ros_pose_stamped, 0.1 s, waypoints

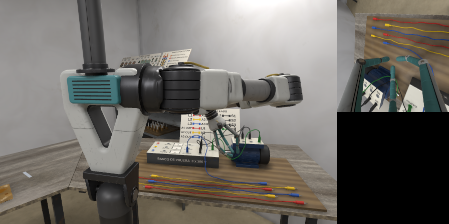R 501 -368 1052, 1 -50 -87, 26 84 -48, 25, tips 0 -18 200, 16 9 199, -17 10 199. Base. Camera -462 -307 1461, 94 26 -21, 26 -97 -3
pose: {position: {x: 0.5012, y: -0.3677, z: 1.0522}, orientation: {x: 0.124, y: 0.958, z: -0.257, w: 0.037}}
gripper: {position: 0.0246}
thumb: {thumb_x: 0.0000, thumb_y: -0.0184, thumb_z: 0.1998}
index: {index_x: 0.0160, index_y: 0.0093, index_z: 0.1993}
middle: {middle_x: -0.0166, middle_y: 0.0097, middle_z: 0.1994}
base: {forward: 0.0000, left: 0.0000, turn_left: 0.000}

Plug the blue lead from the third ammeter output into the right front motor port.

pose: {position: {x: 0.4803, y: -0.4336, z: 1.0013}, orientation: {x: 0.024, y: 0.915, z: -0.404, w: 0.005}}
gripper: {position: 0.0255}
thumb: {thumb_x: 0.0000, thumb_y: -0.0180, thumb_z: 0.1999}
index: {index_x: 0.0163, index_y: 0.0094, index_z: 0.1993}
middle: {middle_x: -0.0163, middle_y: 0.0096, middle_z: 0.1993}
base: {forward: 0.0002, left: -0.0007, turn_left: 0.000}
